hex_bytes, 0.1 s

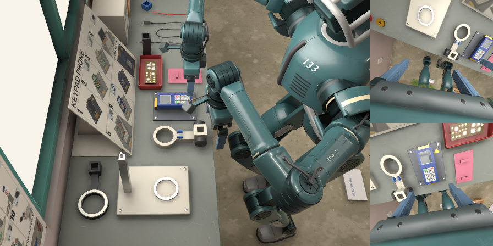R 50 1035 875, -1 100 1, -3 -1 100, 85. L 113 939 632, 0 100 0, -18 0 98, 110. Base. Camera 1177, 3 82 56, 100 -3 0

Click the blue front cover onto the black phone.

done
